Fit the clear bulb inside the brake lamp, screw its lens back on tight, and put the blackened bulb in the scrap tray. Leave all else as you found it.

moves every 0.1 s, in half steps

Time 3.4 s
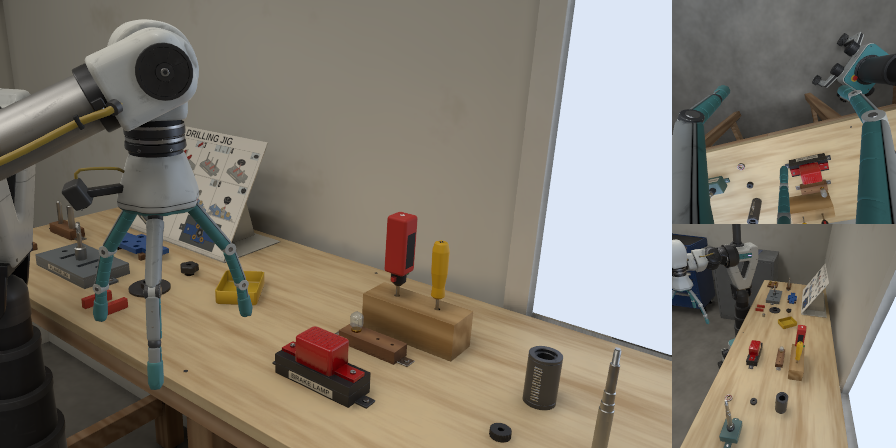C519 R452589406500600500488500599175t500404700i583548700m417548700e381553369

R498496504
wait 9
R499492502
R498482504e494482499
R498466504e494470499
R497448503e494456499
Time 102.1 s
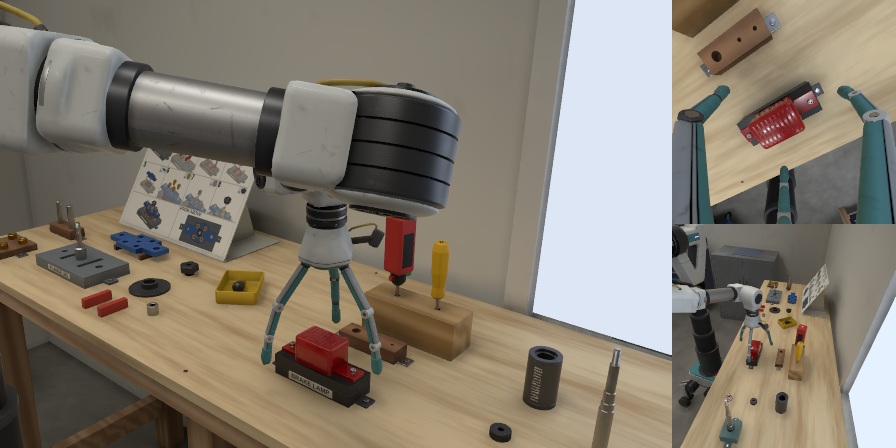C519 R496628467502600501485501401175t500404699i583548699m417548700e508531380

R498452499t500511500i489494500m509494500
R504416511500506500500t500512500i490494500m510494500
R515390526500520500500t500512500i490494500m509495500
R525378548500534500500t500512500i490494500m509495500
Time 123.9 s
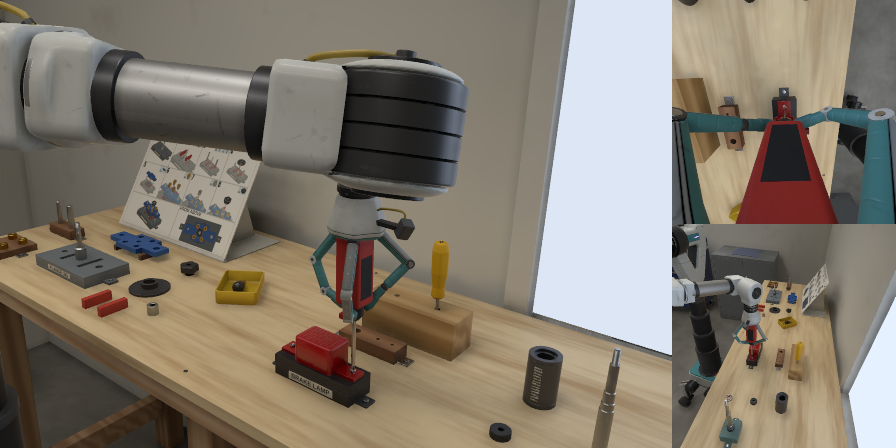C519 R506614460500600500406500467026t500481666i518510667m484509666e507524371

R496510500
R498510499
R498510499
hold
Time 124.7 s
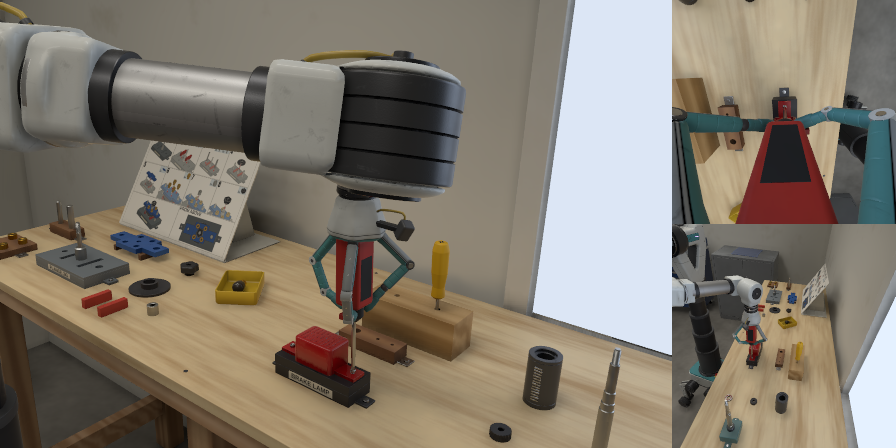C519 R506615460500600500406500466026t500482666i518510667m484510666e507524371

hold
hold
R496510498
hold
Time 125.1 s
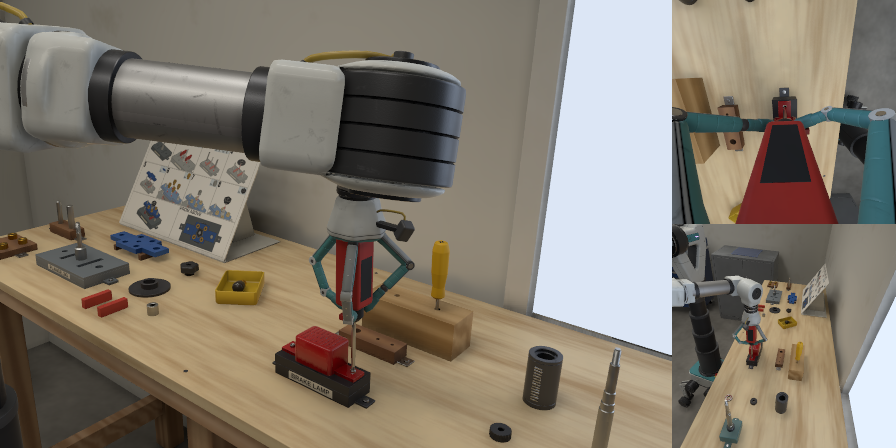C519 R506615460500600500406500466026t500482666i518510667m484510666e507525371

R496510498
hold
R496510498
Rt500513493m518492489
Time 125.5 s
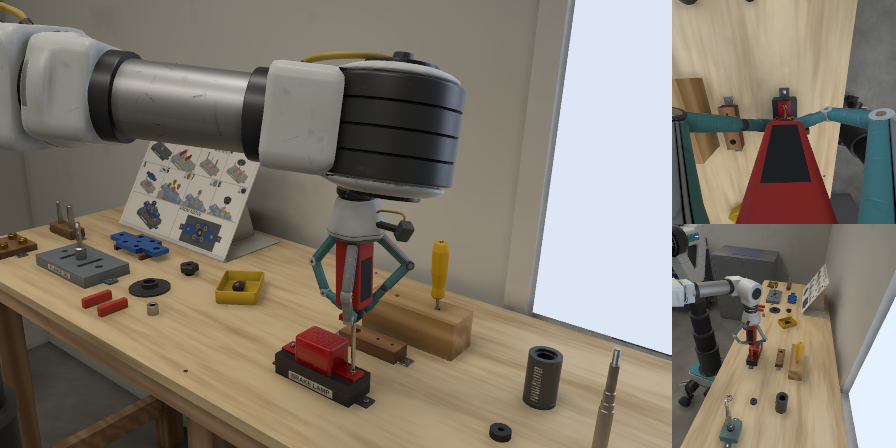C519 R506615460500600500406500466026t500482666i518510667m484510666e507525371

R496512498
hold
hold
hold
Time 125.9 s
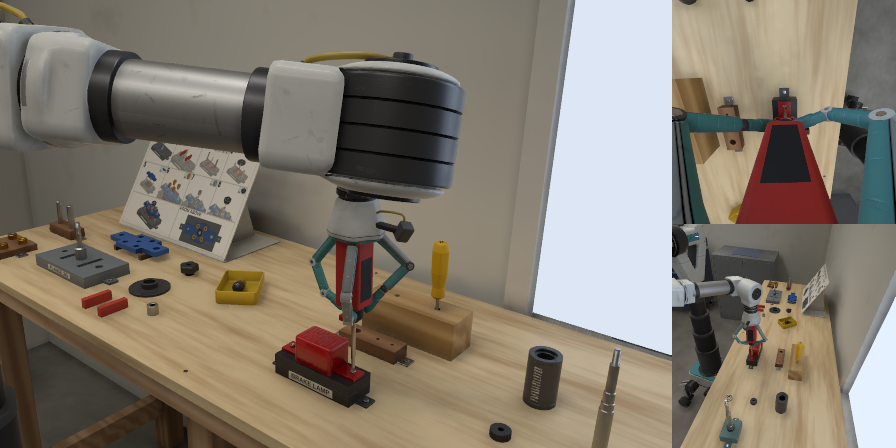C519 R506615460501600500406500466026t500482666i518510667m484510666e507525371

hold
hold
R496512498
hold
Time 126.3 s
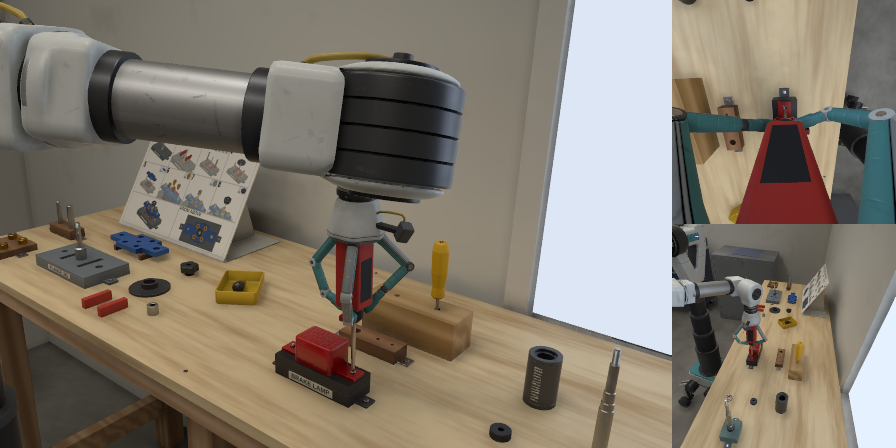C519 R506615460501600500406500466026t500482666i518510667m484510666e507525371

hold
hold
hold
hold
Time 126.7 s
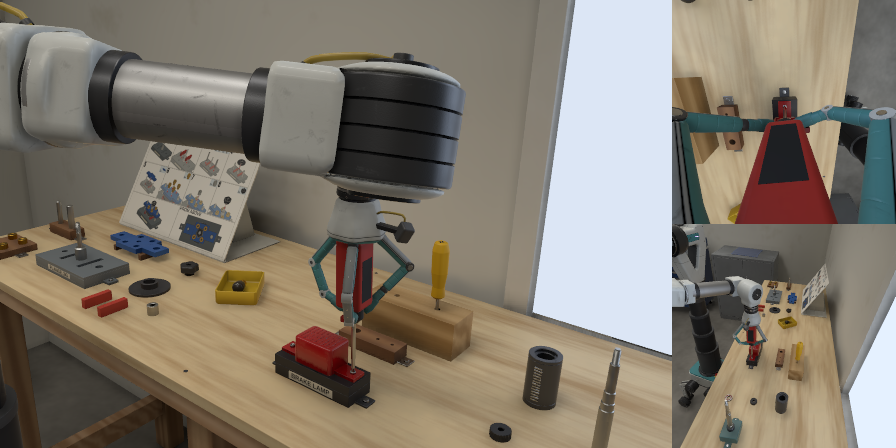C519 R506616461500600500406500466026t500482666i520509667m486511665e507525371

hold
hold
Ri477494490m513488491
hold
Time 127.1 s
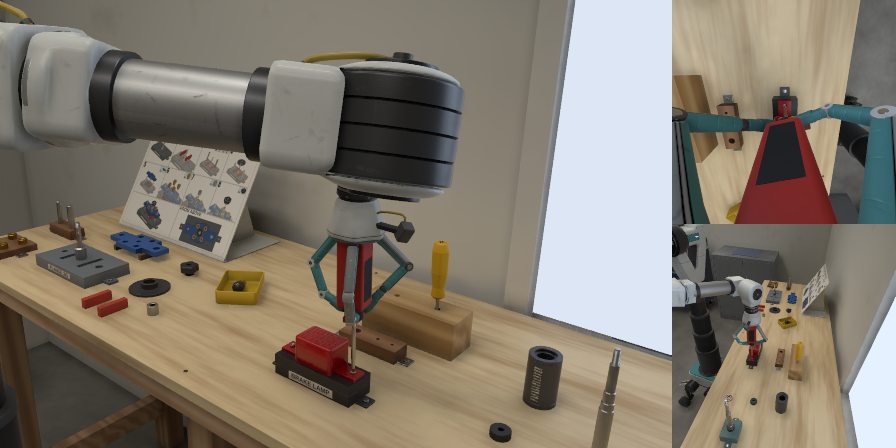C519 R506616461500600500406500465026t500482666i522508667m487512665e507525371

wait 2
Ri476495490
Rm512487492
hold
R498510495500504500500
Ri475496489m512487491
hold
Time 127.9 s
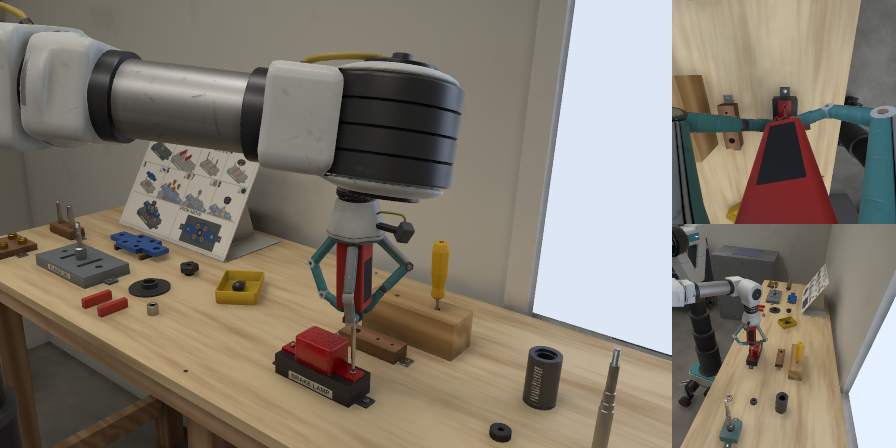C519 R506616461500600500407500464026t500482666i521508667m487512665e507525371

hold
R497500497500496500500
R497488497500486500500
R497470497500484500500e499484493
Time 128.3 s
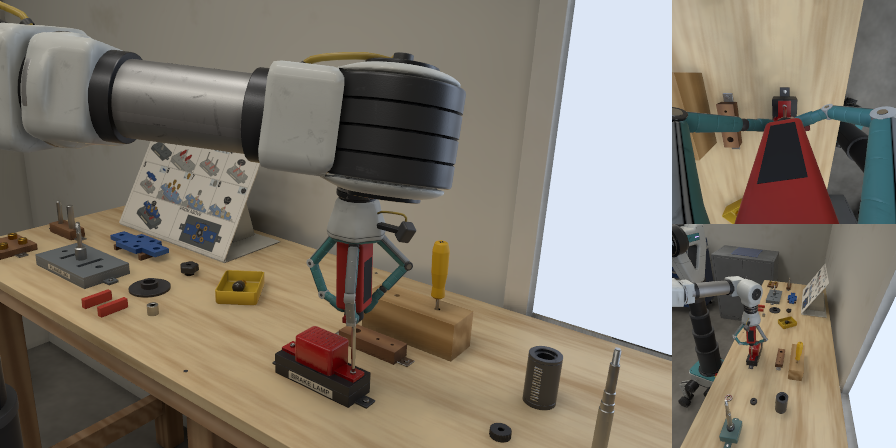C519 R506615460500600500408500460026t500481666i520509667m486511666e507525370

R498448499500488500500e500472496
R500412509t500514492i476496489m514487491
R507380525501502498500t500515490i479490487m516489489
R514388558501508498500
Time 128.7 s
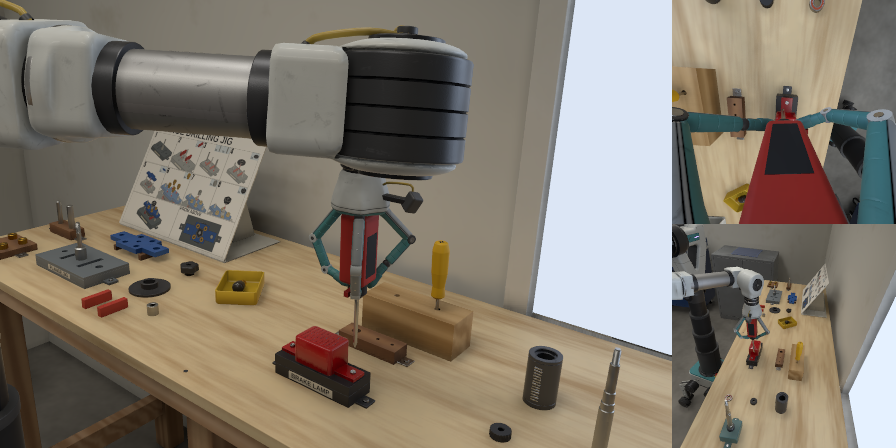C519 R507603462500600501410500457026t500481667i517510668m483509667e508520370

R527442593498512499500i483488488m519492489
R541478625498514499500e514492618
R547492636498516499500e508498632
R545494637500516500500e500498633
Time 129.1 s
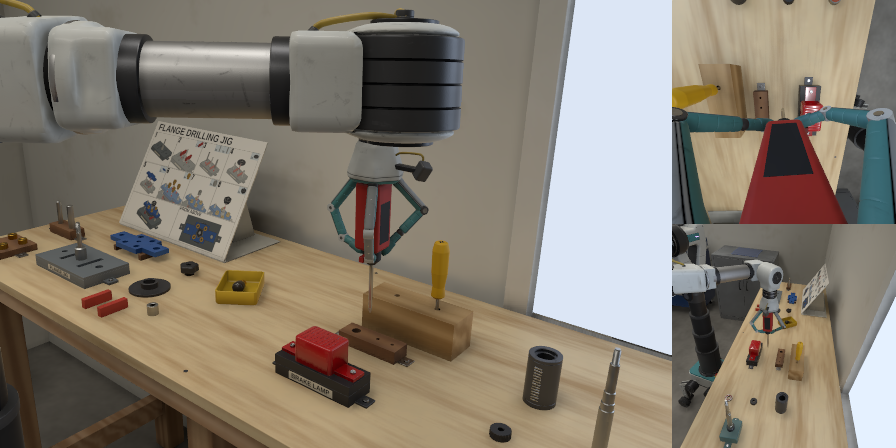C519 R514599481500600499407500464026t500481667i518509668m483509667e509517387

R544494635501516498500e492500632
R545496636503516499500e486502631
R546498634501516498500
R544498629501516498500
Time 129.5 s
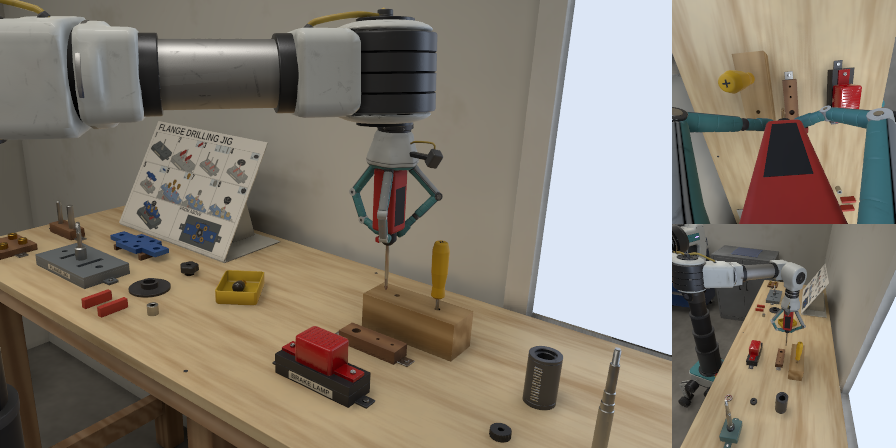C519 R522599502499600499404499473026t500481667i518509668m483509667e507517410

R538500617501514498500
R528512586501510498500
R516524553502508496500
R507526523
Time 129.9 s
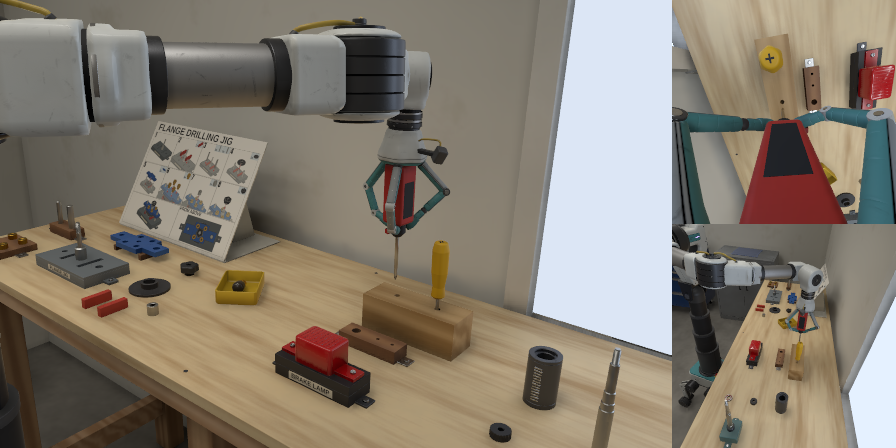C519 R526602517500600499402499479026t500481667i518509668m483509667e502520428

R502518505
R500506500503500499500
hold
hold
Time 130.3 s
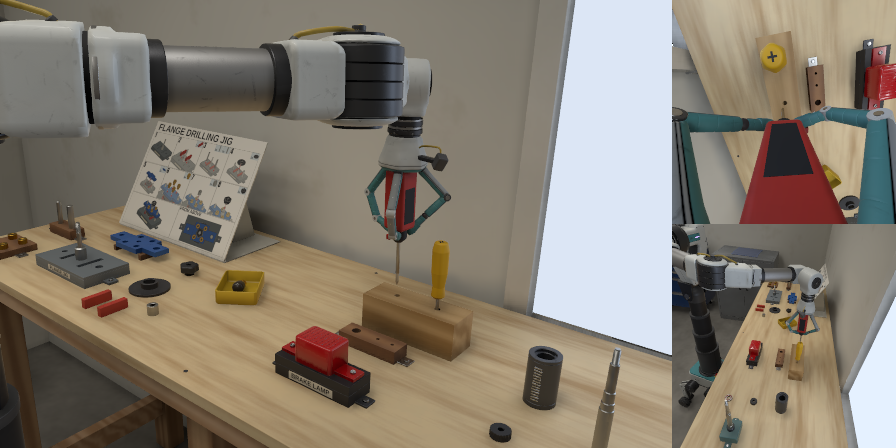C519 R527604517500600500402500479026t500481667i518509668m483509667e502521428

hold
hold
R497510492
R497528486
R497548486e502524496
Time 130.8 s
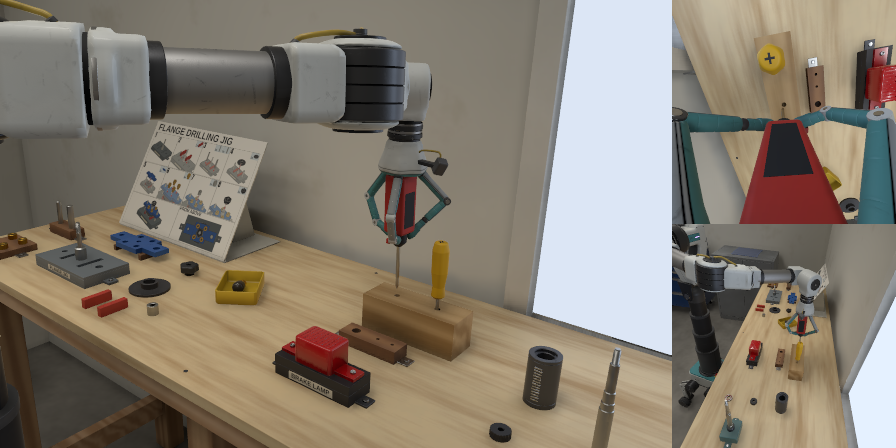C519 R527606516500600500402500479026t500481667i518509668m483509667e502522427

R498560490e498530504
R496570498e493536510
R496574500e492540514
R496568500
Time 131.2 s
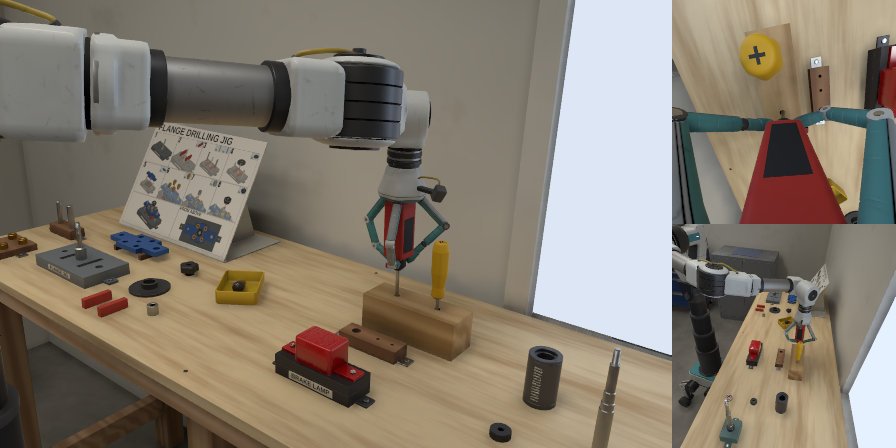C519 R527618515500600500402500479026t500481667i518509668m483509667e501527428

R496552500
R496530500
R496514500
hold
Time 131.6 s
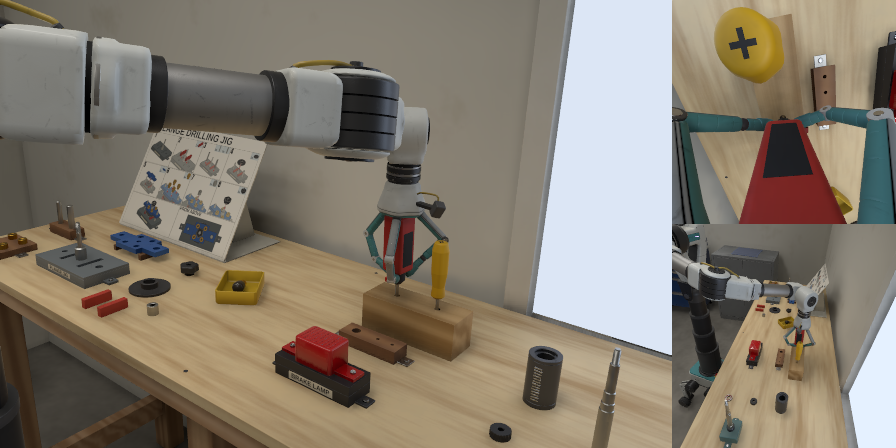C519 R527624515500600500402500479026t500481667i518509668m484509666e501531429

hold
hold
R496502498t500512496i485493494m514495496
Rt500492515i499501513m501502515
Rt500457531i530519532m469519533
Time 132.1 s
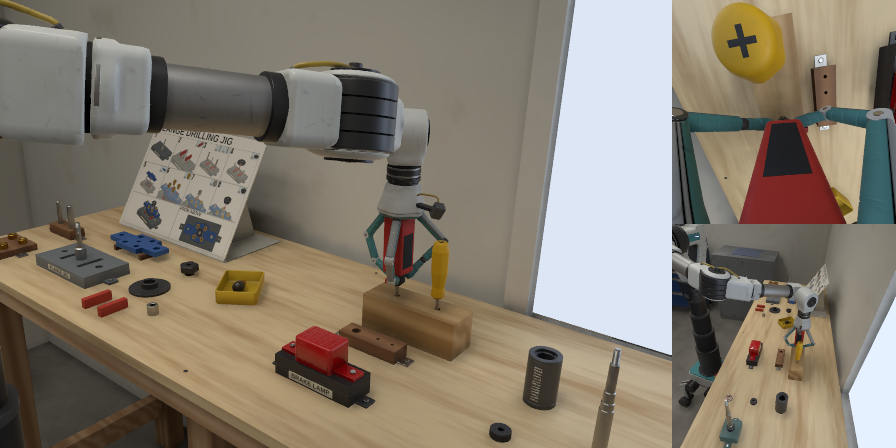C519 R527624515500600500402500479027t500480671i518509671m483510670e500531429

Rt500432529i556534530m441534531
Rt500440516i558535516m438534516
R497496501
Rt500489500i514508498
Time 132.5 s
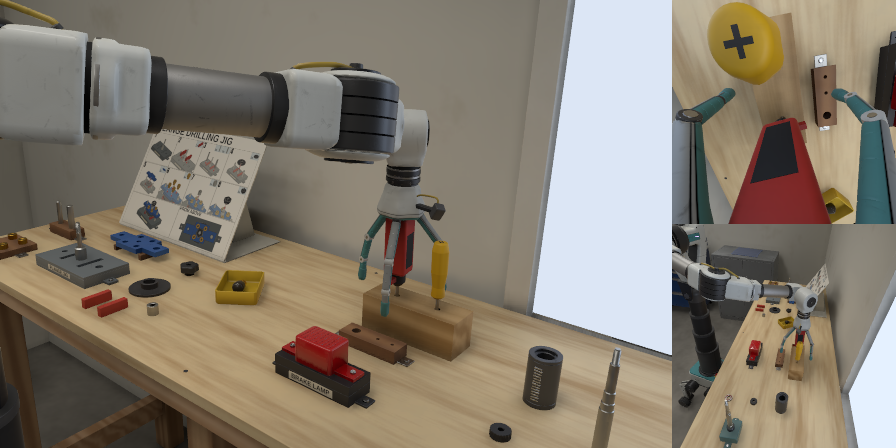C519 R527624515500600500402500479170t500409700i579546701m419546701e501531429

Rt500494499m497502499
hold
R498482499
R498454499
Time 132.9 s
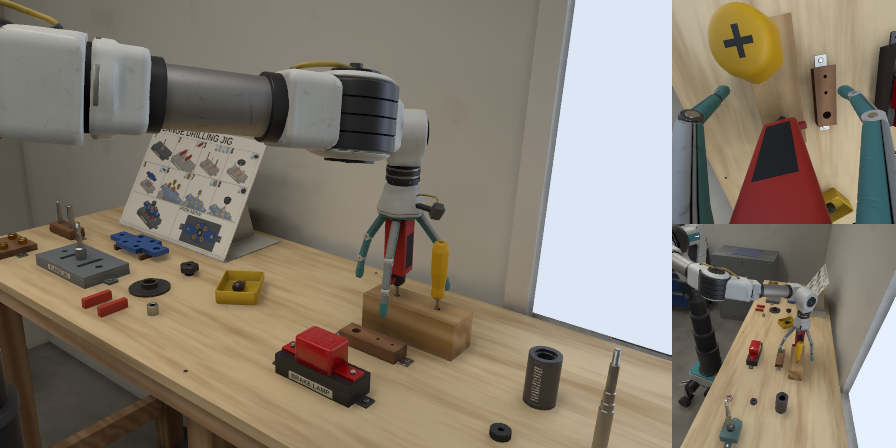C519 R527624515500600500402500479175t500404699i583548700m416548700e501531429

R497418501
R496388500e510446493
R496368500e508430492
R496358498
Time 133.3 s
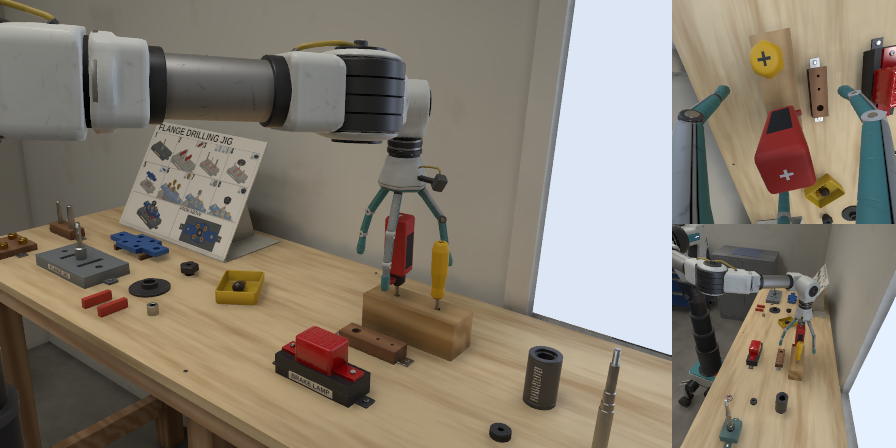C519 R527609515500600500402500479175t500404699i583548700m416548700e502524427

R496354500
R496354500
R482366492
R459382478e506442472
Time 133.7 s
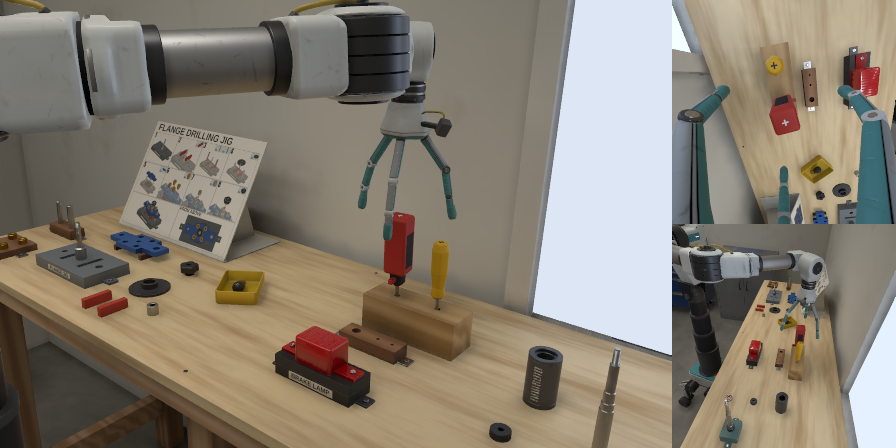C519 R527586515500600500402500479175t500404699i583548700m416548700e503513425

R428416460e514454449
R402448444e519470432
R387478435e520482426
R387492433
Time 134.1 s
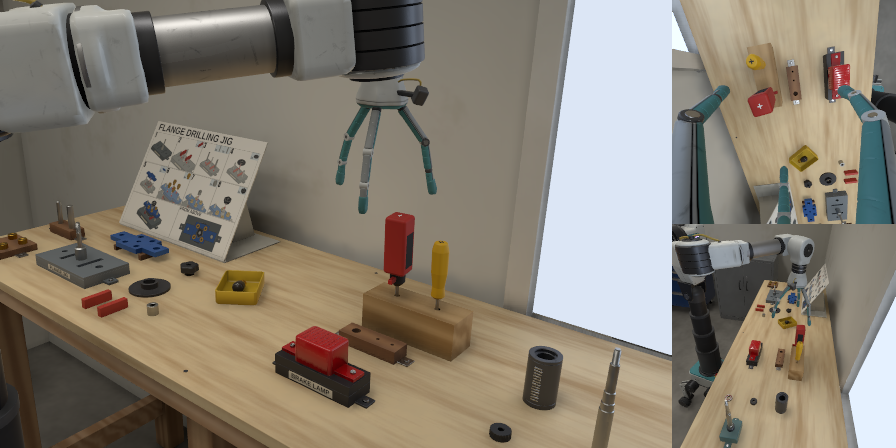C519 R514576508501600500402501479175t500404699i583548700m416548700e505506415

R401498441
R422498455
R447498472
R469498486
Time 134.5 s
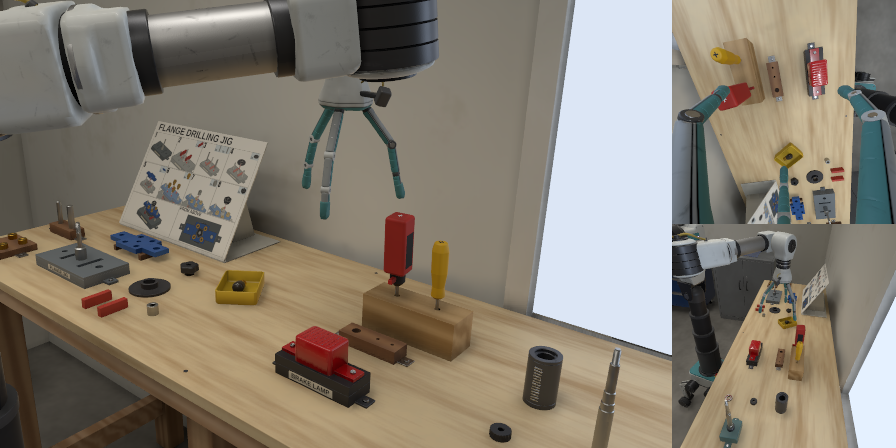C519 R501576499501600501402501479175t500404699i583548700m416548700e507505408

hold
hold
hold
hold
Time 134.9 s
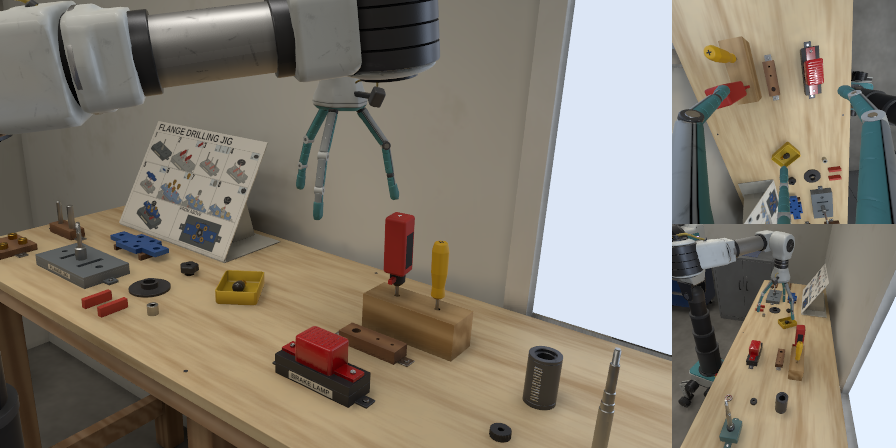C519 R499576499500600500402500479175t500404699i583548700m416548700e507505407

hold
hold
hold
hold
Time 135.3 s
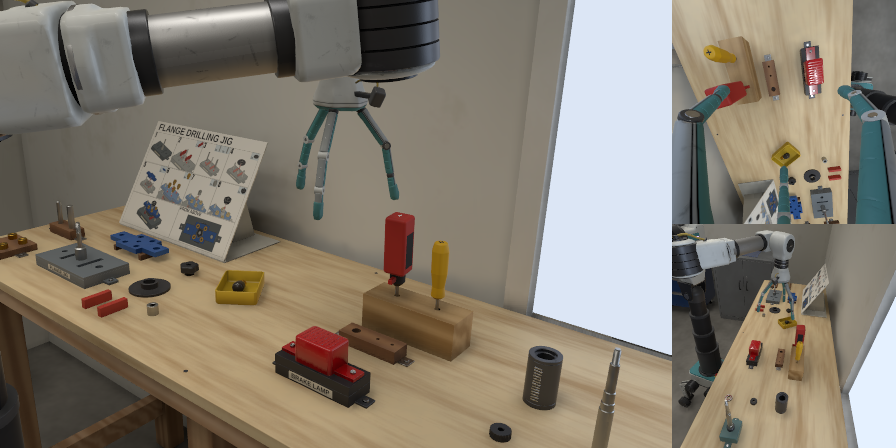C519 R499576499500600500402500479175t500404699i583548700m416548700e507505407

hold
hold
hold
hold
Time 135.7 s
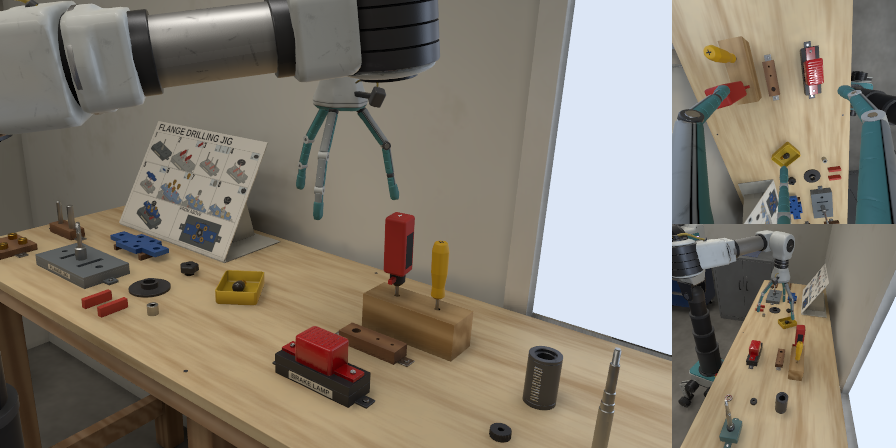C519 R499576499500600500402500479175t500404699i583548700m416548700e507505407

done
